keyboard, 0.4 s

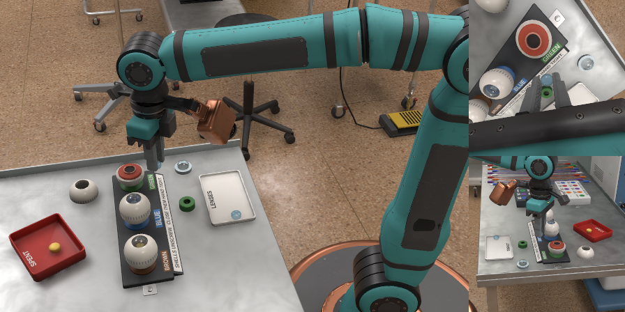R -148 708 855, 1 100 0, 34 0 94, 19. Camera 1655, 1 63 78, 100 -1 0

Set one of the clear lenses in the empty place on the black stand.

> a41 f9 w8 e1 x3
